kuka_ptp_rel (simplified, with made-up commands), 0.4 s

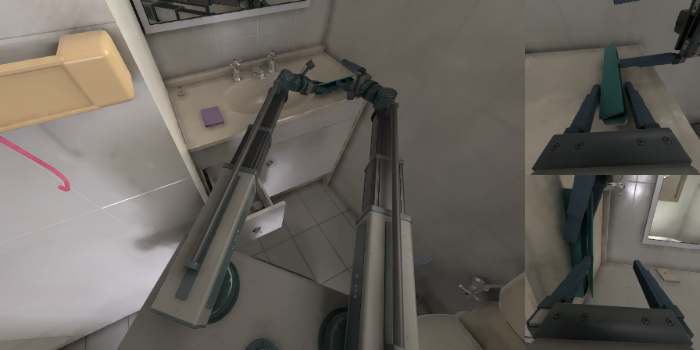R joints 0 149 198 85 -45 4, 964 3 877, 70 71 -7, 4 5 100, 80. L joints 3 143 199 63 -51 109, 949 54 808, 66 -66 -36, -70 -71 2, 47. Torso joints 402. Camera 29 24 1344, 55 20 -81, 34 -94 0

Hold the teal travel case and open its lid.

L: PTP_REL {A1 0.48, A2 -2.9, A3 -3.0, A4 0.48, A5 -0.59, A6 -1.12}
L: GRIP(47.5)
